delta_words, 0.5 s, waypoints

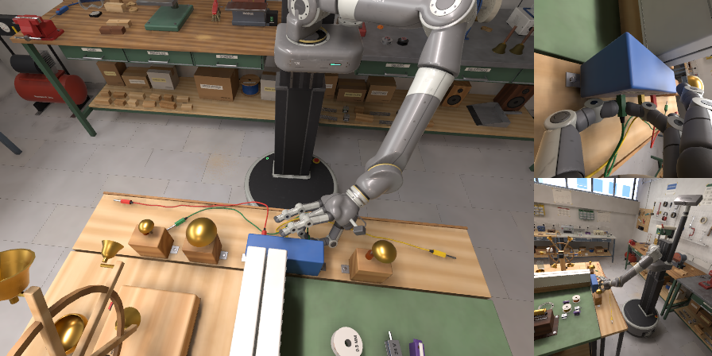R 99 703 306, -72 54 -43, -66 -72 20, 7, tips 0 -18 157, 30 96 175, 0 12 158, -30 96 176. Base. Camera 760, -1 80 60, 100 1 0

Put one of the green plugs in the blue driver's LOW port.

R left 1 up 1 near 9 tipnear 1 tipright 5 close 7t500519489i500500500m500472481r500500500 B500500500
